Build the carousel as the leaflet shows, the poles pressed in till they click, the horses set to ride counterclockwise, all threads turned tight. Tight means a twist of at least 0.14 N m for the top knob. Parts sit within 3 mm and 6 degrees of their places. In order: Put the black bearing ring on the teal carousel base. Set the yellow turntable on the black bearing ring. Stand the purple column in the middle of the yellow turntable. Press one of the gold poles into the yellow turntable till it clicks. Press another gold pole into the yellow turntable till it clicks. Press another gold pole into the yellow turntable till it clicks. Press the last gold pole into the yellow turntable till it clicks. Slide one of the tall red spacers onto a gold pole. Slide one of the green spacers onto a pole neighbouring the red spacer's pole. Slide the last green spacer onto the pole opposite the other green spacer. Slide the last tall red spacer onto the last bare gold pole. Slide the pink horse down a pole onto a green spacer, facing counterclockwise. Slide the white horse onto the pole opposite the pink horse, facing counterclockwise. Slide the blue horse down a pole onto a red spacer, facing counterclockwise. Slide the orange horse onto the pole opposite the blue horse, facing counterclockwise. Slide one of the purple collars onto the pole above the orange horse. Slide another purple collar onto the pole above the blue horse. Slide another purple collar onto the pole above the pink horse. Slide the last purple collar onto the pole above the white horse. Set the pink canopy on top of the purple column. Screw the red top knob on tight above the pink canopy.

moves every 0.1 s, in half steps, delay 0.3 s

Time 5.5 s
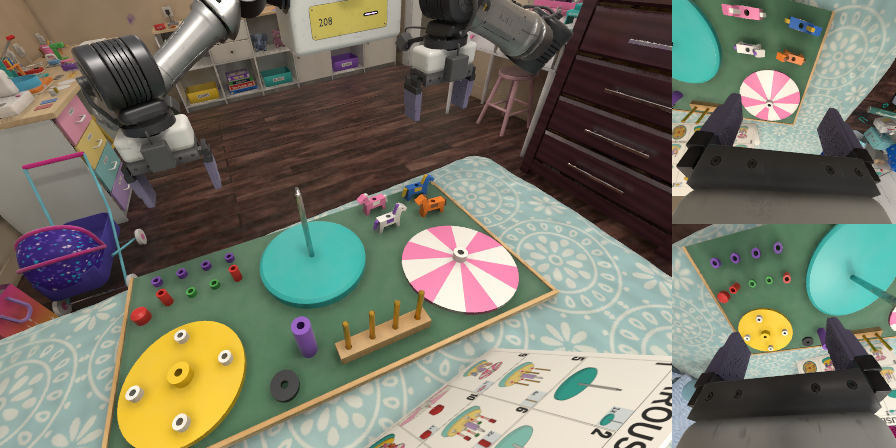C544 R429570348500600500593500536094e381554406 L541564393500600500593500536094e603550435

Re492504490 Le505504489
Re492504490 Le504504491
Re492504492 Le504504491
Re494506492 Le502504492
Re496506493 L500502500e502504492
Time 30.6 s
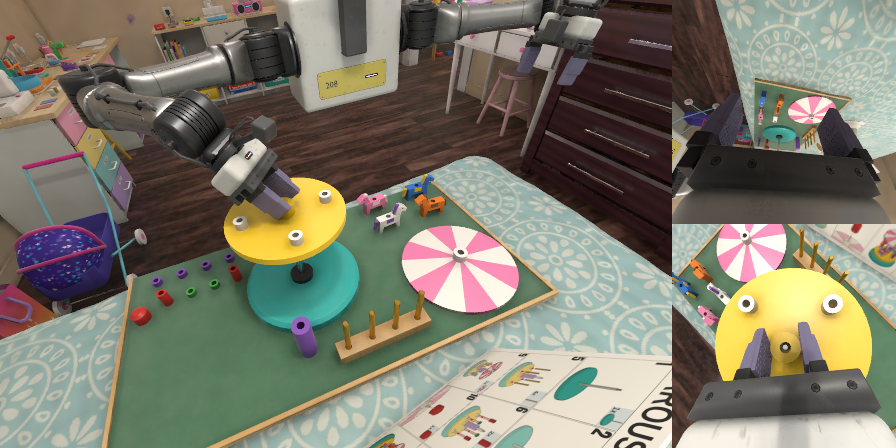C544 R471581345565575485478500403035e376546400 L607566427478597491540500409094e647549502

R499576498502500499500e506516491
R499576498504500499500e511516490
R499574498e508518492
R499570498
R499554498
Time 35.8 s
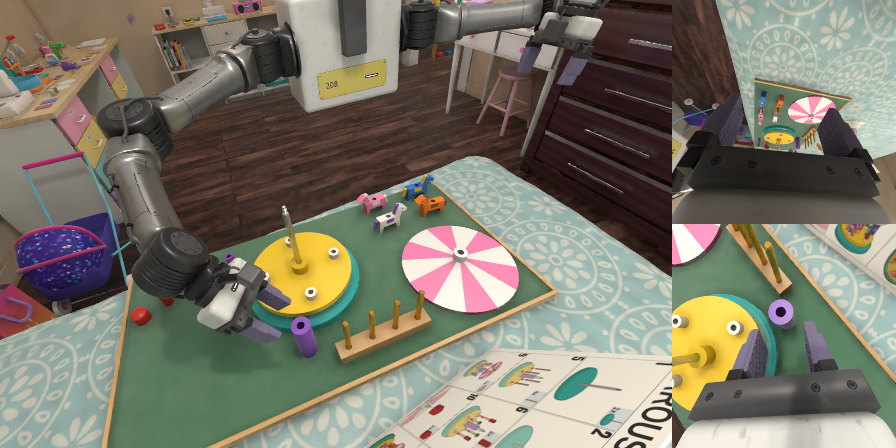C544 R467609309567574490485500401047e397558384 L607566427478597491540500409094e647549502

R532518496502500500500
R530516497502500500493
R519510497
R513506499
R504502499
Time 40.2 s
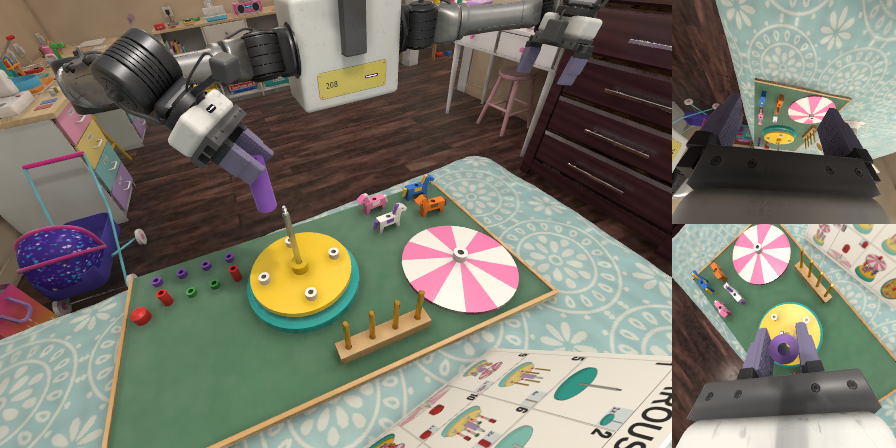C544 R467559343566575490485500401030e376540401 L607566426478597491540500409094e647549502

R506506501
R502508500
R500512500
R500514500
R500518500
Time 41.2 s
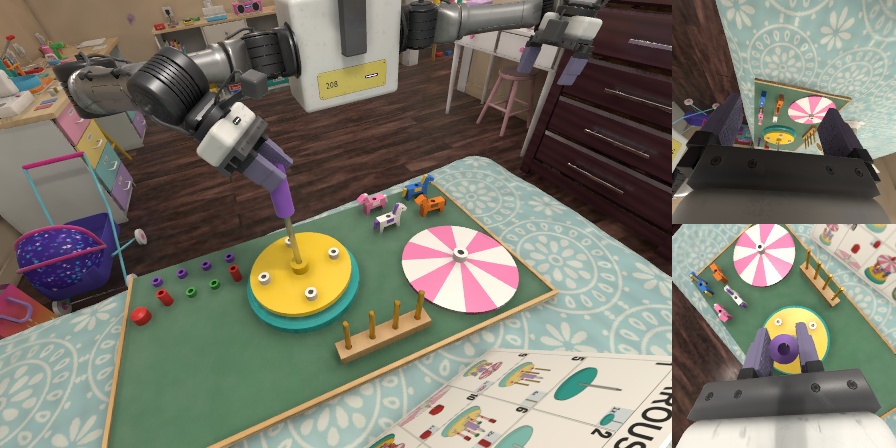C544 R472565345566575491485500401030e377541399 L607566426478597491540500409094e647549502

R500576500e498514501
R500578500
R500572500498502500500
R500558500
R500538500500500500500
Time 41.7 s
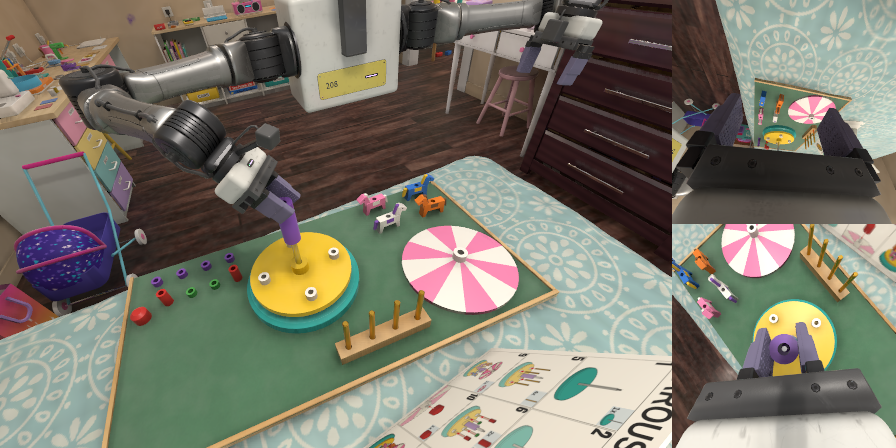C544 R472585345566575491485500401030e377547399 L607566427478597491540500409094e647549502

R500522500
R500514500
R500508500
hold
hold
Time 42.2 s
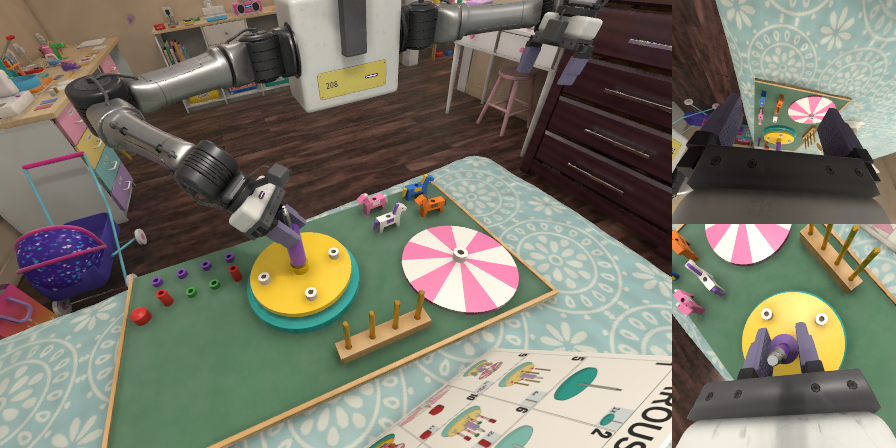C544 R472597345566574490485500401030e377550399 L607566427478597491540500409094e647549502

R500498500500500500510
hold
hold
hold
R496500499500500500506
R481492503
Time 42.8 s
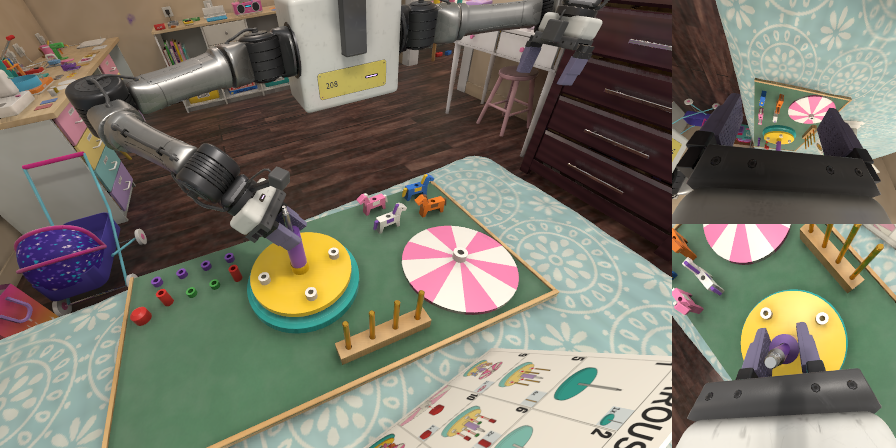C544 R472598346566575490485500401036e377550399 L607566427478597491540500409094e647549502

R462484503
R450480493501500504500
R450484479501500511480
R467496450503500521500
R490508425504500532500e553482446
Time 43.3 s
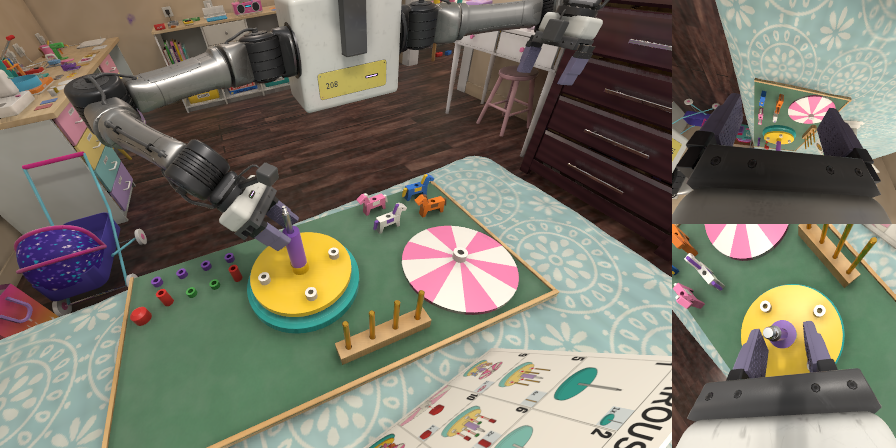C544 R466595346566575490485500401046e374550402 L607566427478597491540500409094e647549502

R510514414505500536500e576476429
R520516412505500538500e592476424
R533518418505500538500e609478423
R548518424504502540500
R564516434504502540500
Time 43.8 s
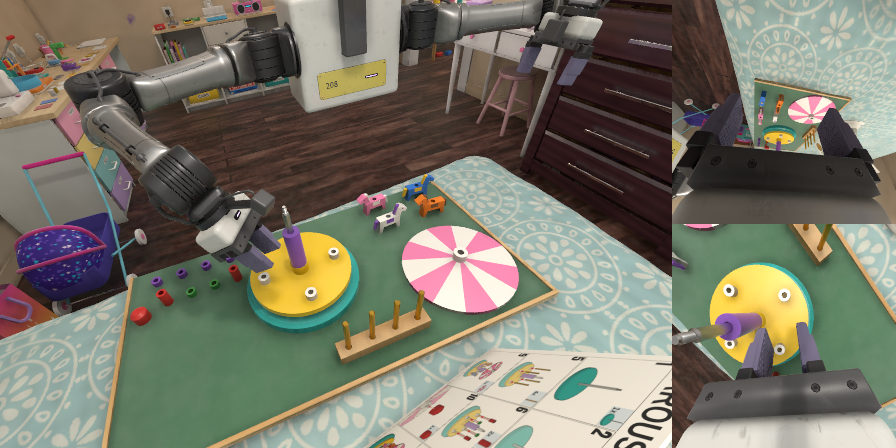C544 R462596329546589493485500401027e383546394 L608566426478597491540500409094e647549502

R576512445505500538500
R574512459504500534500
R568512470503500530500
R548516481501500519500
R532516490500500508500
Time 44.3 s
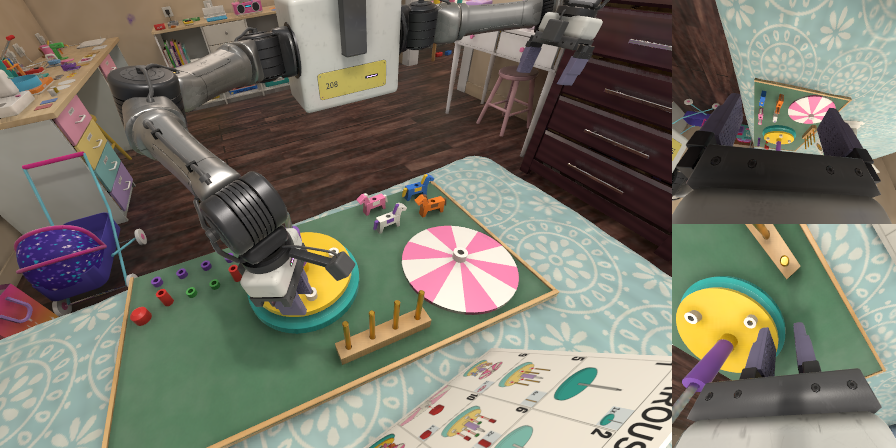C544 R478600310509600499485500401026e423542373 L608566426478597491540500409094e647549502

R514512493
R505508497
hold
R502504500
hold
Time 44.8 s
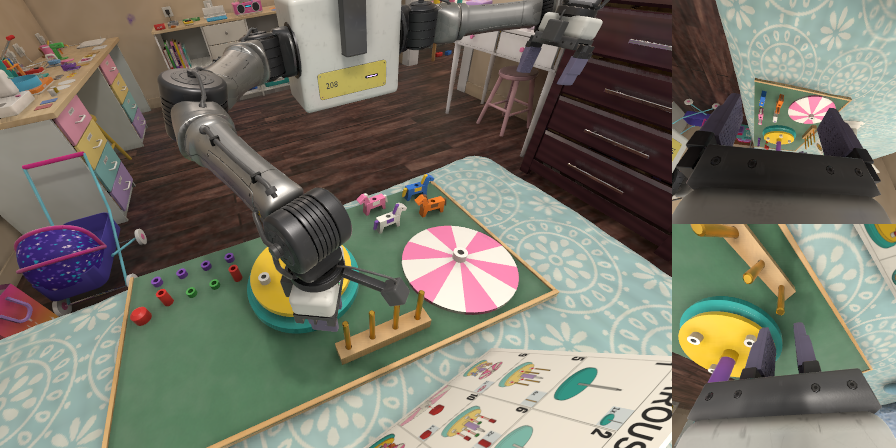C544 R486603307501600500485500401026e436544371 L607566427478597491540500409094e647549502

hold
hold
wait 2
R513512499
R524526496501500502500
R530536495
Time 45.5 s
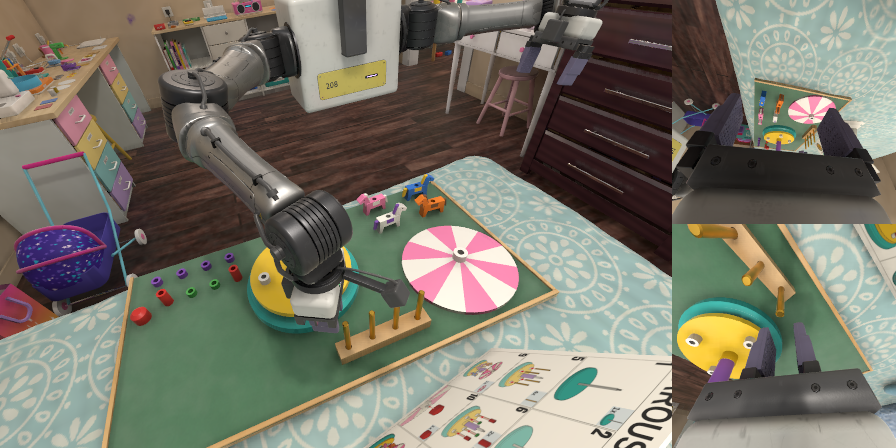C544 R486604307501600500485500401026e436545371 L607566426478597491540500409094e647549502

R528540497
R515546498e525520500
R504546499500500500492
R500534500
R500520500
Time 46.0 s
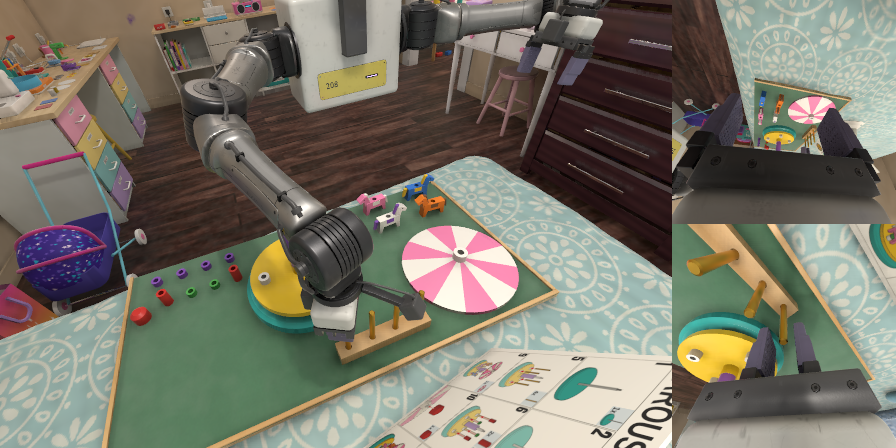C544 R492611306500600500485500401026e444550371 L608566426478597491540500409094e647549502

R500508498
hold
hold
R500500500500500500482
hold
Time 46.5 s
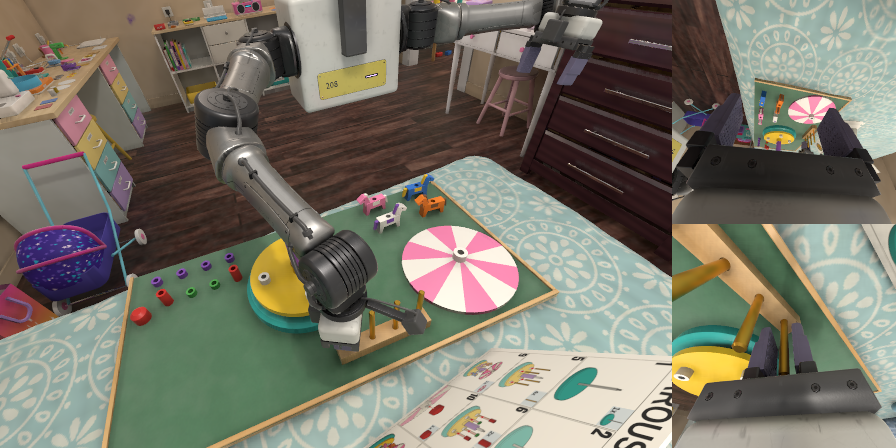C544 R493619306500600500485500401018e447553371 L607566427478597491540500409094e647549502

hold
hold
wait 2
R500482500
R500462502
R498448508500496500500
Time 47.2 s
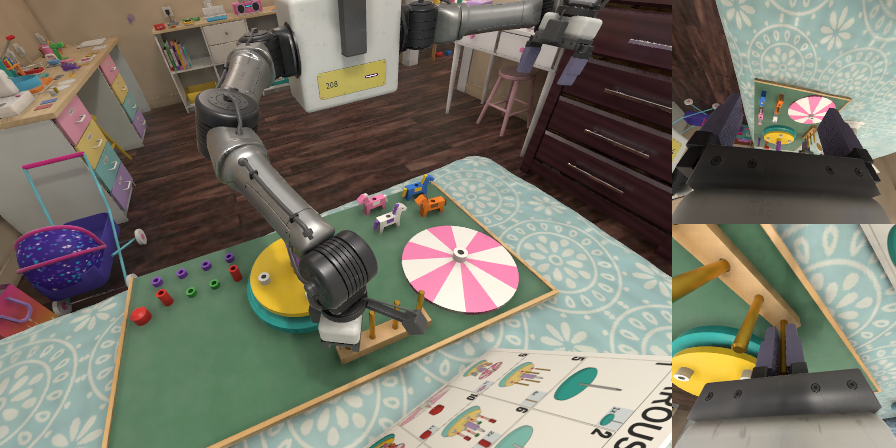C544 R492619306500600500485500401010e447553371 L607566427478597491540500409094e647549502

R497446520500492500500
R494456548502482500500
R493470575502472500500e428462508
R491476591500466500500e425464510
R490478595500464500500e428466515
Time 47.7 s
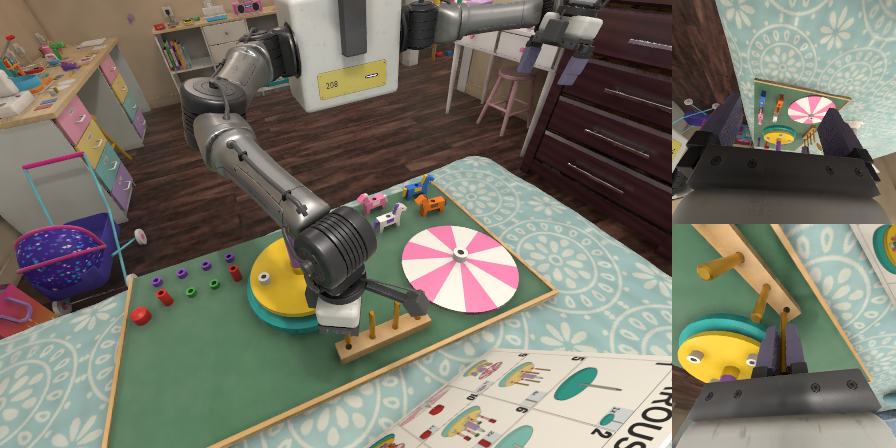C544 R492608309500600500489500401010e438545371 L608566426478597490540500409094e647549502

R490478595502464500500e438472515
R491478593502464500500e444476517
R491482582502468500500
R492488570502474500500
R494496548502486500500
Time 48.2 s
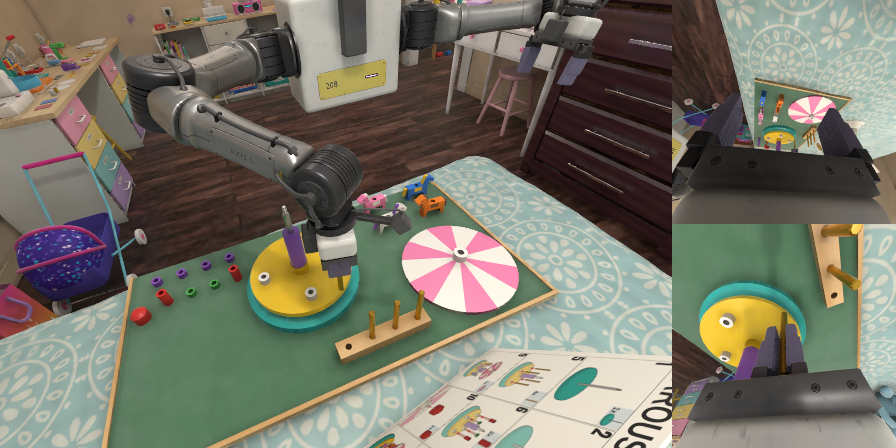C544 R490601334499600499521499402010e420537375 L607566427478597490540500409094e647549502

R497504528502494499500
R500508515
R500506506
R500504500
hold
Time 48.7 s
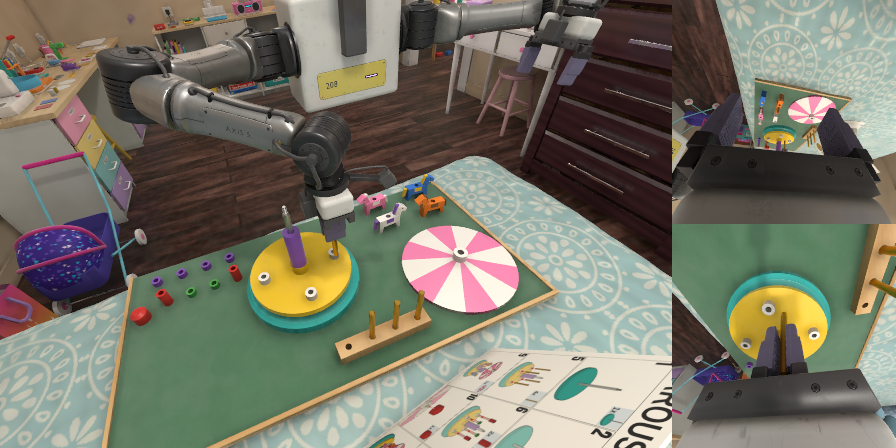C544 R488600348500600500537500407010e414536377 L607566427478597491540500409094e647549502

R500502500
hold
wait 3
R496502507
R495502513
R493504519500500502500
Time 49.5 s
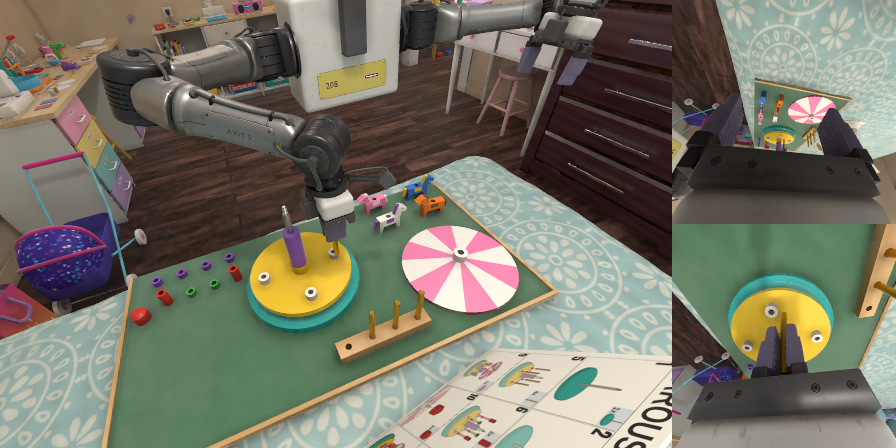C544 R488600348500600500537500407010e414536377 L607566427478597491540500409094e647549502

R493504519
R494504515
R496504509
R497506505
R499508504
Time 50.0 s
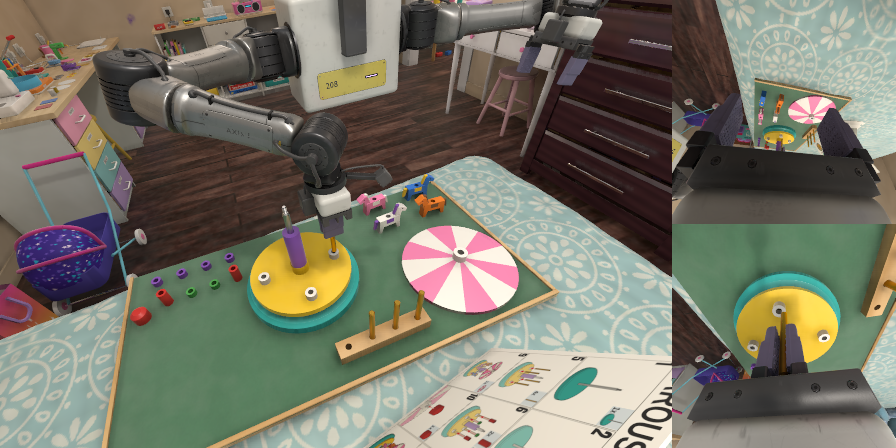C544 R487601352499600500537500407010e412537378 L607566427478597491540500409094e647549502

R500506502
R500506500
R500508500
R500512500
R500514500
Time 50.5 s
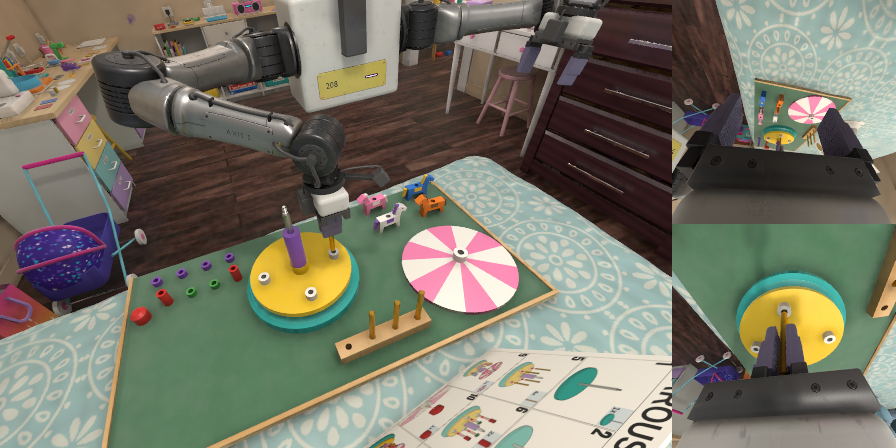C544 R486603353499600500537500407010e411537378 L607566427478597491540500409094e647549502

R500516500
R500518500e502502499
R500520500e502502499
R500520500
R500522500
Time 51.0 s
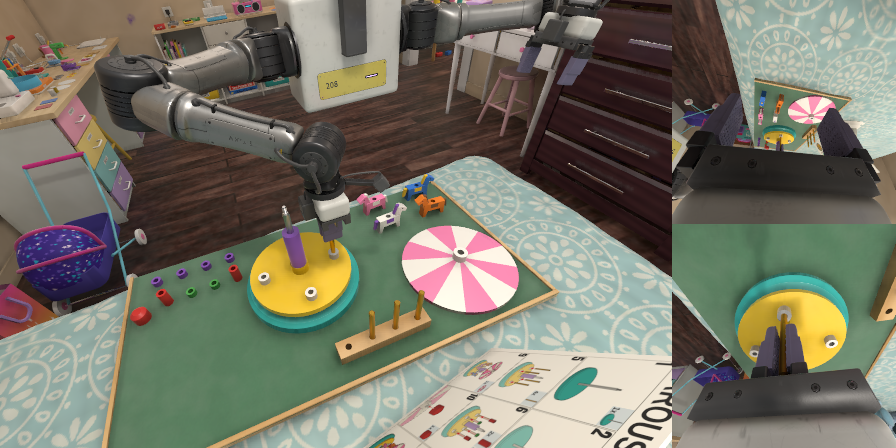C544 R486607353499600500537501407010e412539377 L607566427478597491540500409094e647549502

R500524502
hold
R497514503
R497504503
R497494503
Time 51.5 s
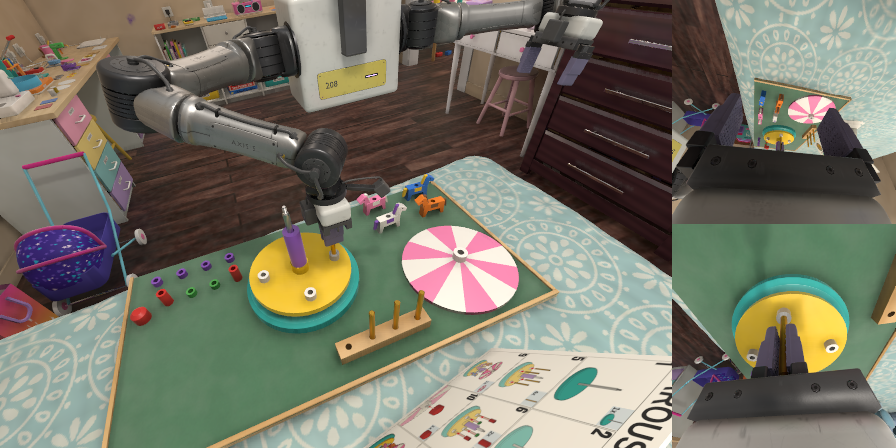C544 R487608353499600500537500407010e412539377 L607566426478597490540500409094e647549502

R499488504
R500490502
R500492500
hold
hold
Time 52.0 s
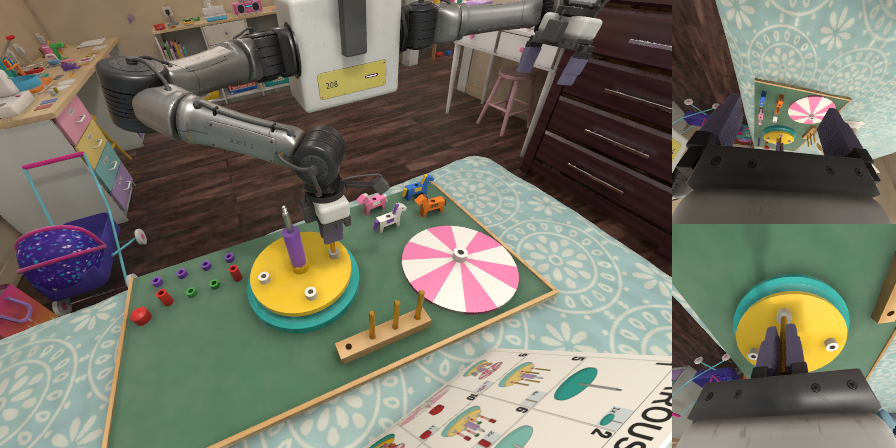C544 R486607353500600500537500407010e412539377 L607566427478597491540500409094e647549502

hold
R498502500
R500506498500500502510
R500504498500500502508
R500500500
hold
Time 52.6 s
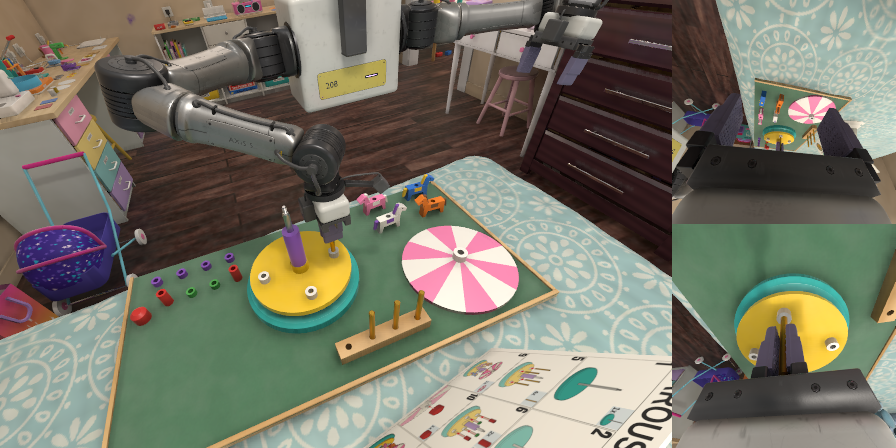C544 R486607353500600500537501407010e412539377 L607566427478597491540500409094e647549502

hold
hold
R500498500500500500507
R500480500
R500458500500500500509
R500434498500500498500e492466508
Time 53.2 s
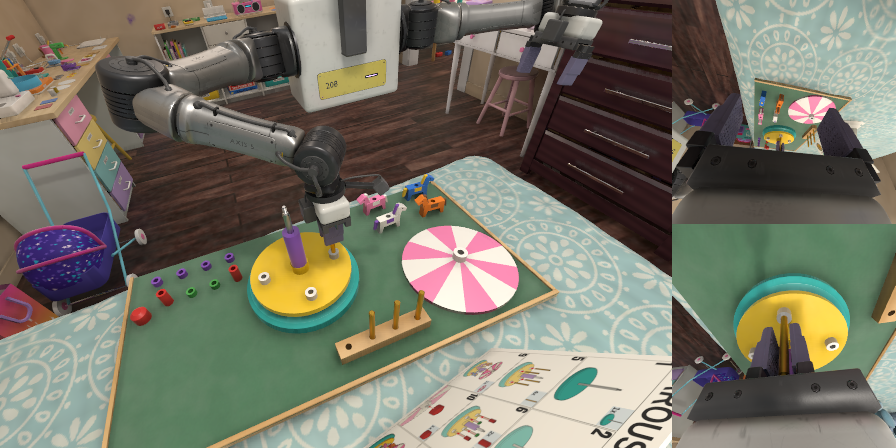C544 R486607353499600500537501407018e412539377 L607566427478597491540500409094e647549502

R501422496501502496500
R503436482502504490500
R507464467506504483500
R511498449510506476500
R514520436512508470500
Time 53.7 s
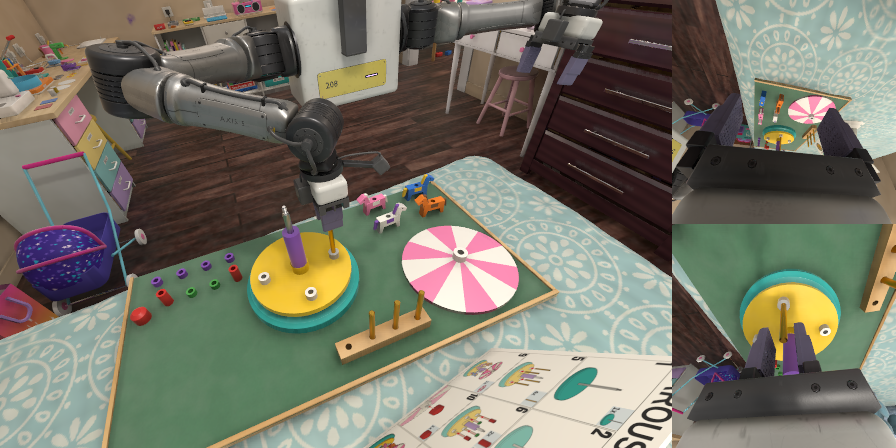C544 R486594353501600500536500407027e410533379 L607566427478597490540500409094e647549502

R514532427511508466500
R513534425511508466500
R513536425509510465500e518546488
R515536423509510465500e523546489
R515534423509508463500
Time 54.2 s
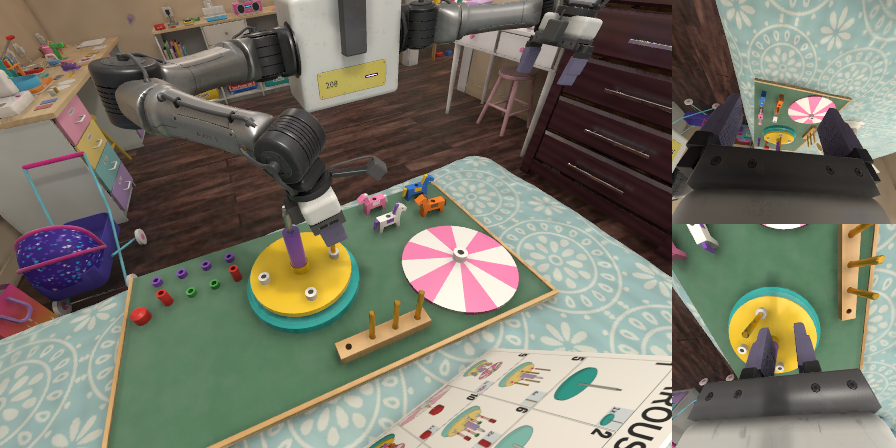C544 R490594336528596509530501405027e410542377 L607566426478597491540500409094e647549502

R513536427507508465500
R511534435506508469500
R510534445505508474500
R508530461502504484500
R506524477
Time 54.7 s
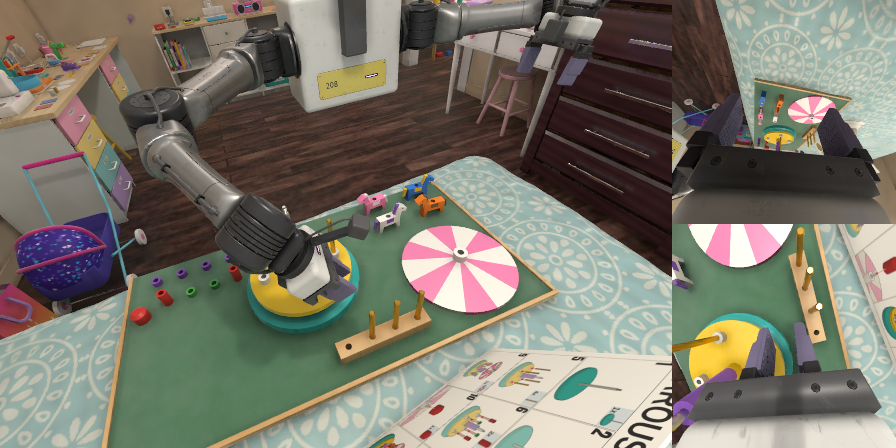C544 R493603316557581514523500403027e419556374 L607566426478597491540500409094e647549502

R504516491
R501510496
hold
R500504500
hold
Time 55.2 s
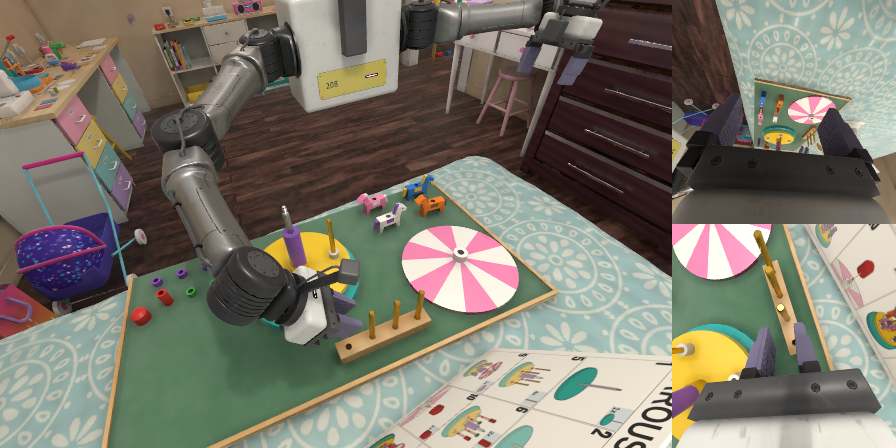C544 R495609309565574514521500402027e425562373 L608566426478597491540500409094e647549502

hold
hold
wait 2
R512506501
R524510504500502498500
R533514507
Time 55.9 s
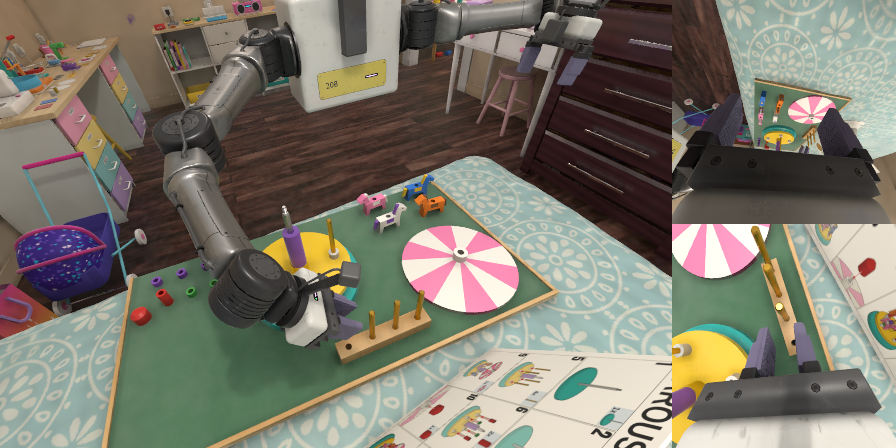C544 R495610309565575514520500402027e426562373 L607566427478597491540500409094e647549502

R535516507
R533516507
R528514505500500500492
R520510503
R512506503e506496500
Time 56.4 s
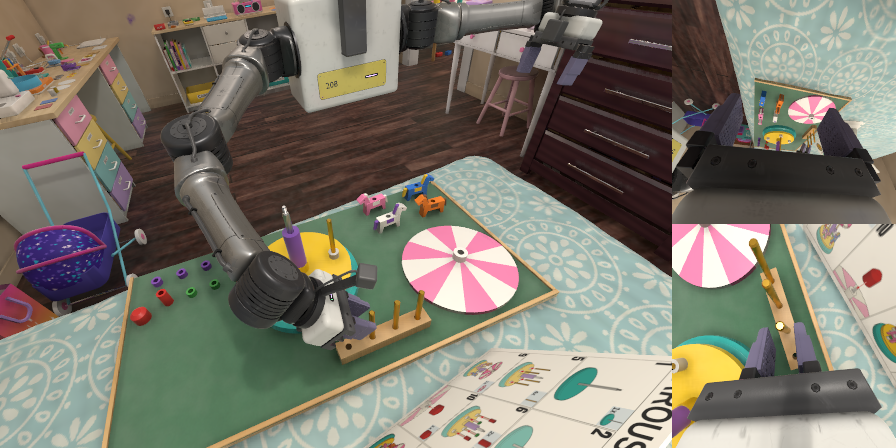C544 R502613310566574513520500402027e430565373 L607566427478597491540500409094e647549502

R504502501
hold
hold
R500500500500500500482
hold
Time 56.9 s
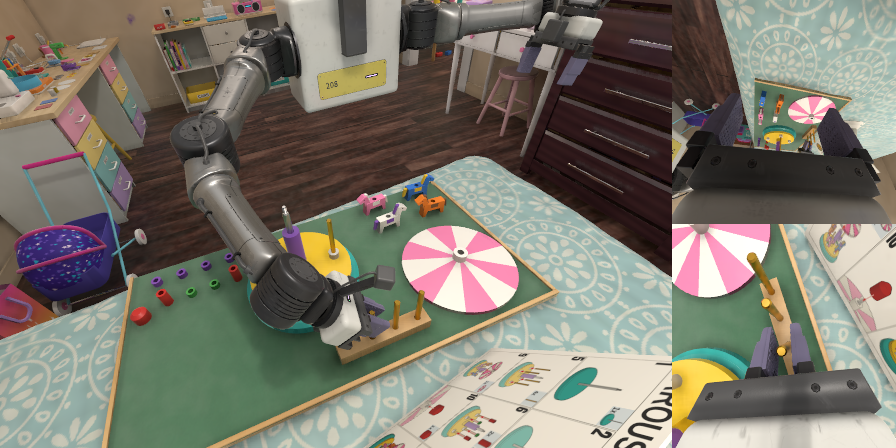C544 R506615311566574513520500402019e433565373 L607566427478597491540500409094e647549502

hold
hold
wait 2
R502482500
R500464500
R494448500
